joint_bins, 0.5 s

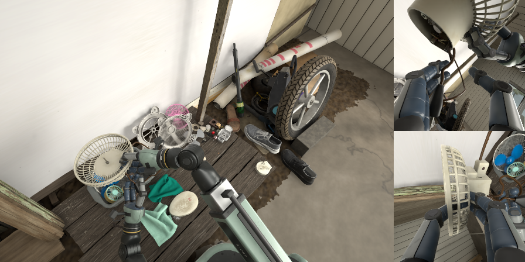R joints -1 115 42 37 -64 141, 638 -33 613, 70 55 -46, -35 -30 -89, 0, tips 0 7 138, 12 20 150, -12 19 150. L joints -9 72 15 143 -60 2, 603 -50 517, 60 -62 51, -73 -15 67, 35, tips 0 26 146, 12 -26 147, -12 -25 146. Torso joints 19. Camera 250 83 1340, 36 -43 -82, -68 -72 8

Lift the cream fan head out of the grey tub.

128 128 128 128 128 128 0 128 128 128 128 128 128 128 128 128 130 126 126 128 126 128 69 128 128 128 128 128 128 128 128 128 128
